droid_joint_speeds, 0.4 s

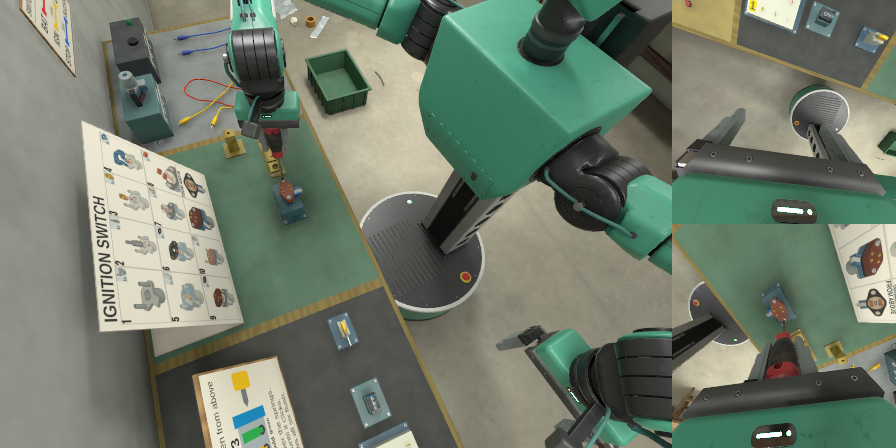R joints 108 43 -91 113 106 -95 7, 505 -170 212, 0 0 -100, 89 -45 0, 32. L joints 9 105 14 126 116 -99 39, 371 423 255, 0 0 -100, 0 -100 0, 110. Torso joints 580. Base. Camera 631 279 765, -24 -37 -90, -87 49 3

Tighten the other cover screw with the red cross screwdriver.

[0.17, -0.01, -0.21, -0.01, 0.09, 0.12, 2.20, 0.93, 0.00, 0.00, 0.00, 0.00, 0.00, 0.00, 0.00, 0.00, 0.000, 0.000, 0.000, 0.000]
